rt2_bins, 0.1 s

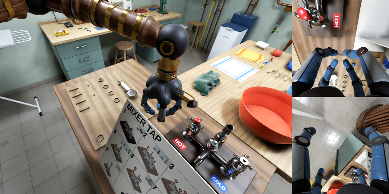R 557 -415 323, 0 0 -100, 0 100 0, 195, tips 0 -110 179, 109 0 179, 0 109 179, -109 0 179. L 645 319 141, 1 0 -100, -48 -88 0, 32, tips 0 25 178, 25 0 178, 0 -26 179, -26 0 178. Base. Camera 439 43 569, 32 62 -71, 91 -41 4

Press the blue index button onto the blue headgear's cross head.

0 128 128 128 128 128 128 0 128 128 128 128 128 128 128 128 128 128 128 128 114 140 121 129 128 130 214 128 128 128 128 128 128 128 128 128 128 128 128 128 128 128
